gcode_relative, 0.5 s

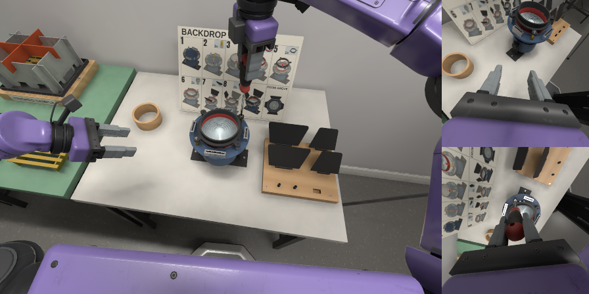R 522 -25 1099, 0 0 -100, -90 -44 0, 32. L 385 269 964, 39 -66 -64, -86 -51 0, 56. Base. Head 4 59. Camera 117 6 1415, 51 4 -86, 8 -100 0

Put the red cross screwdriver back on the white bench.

T1 G91 G1 X-0.4 Y0.8 Z2.5 A0.0 B0.1 C0.3 S22.4
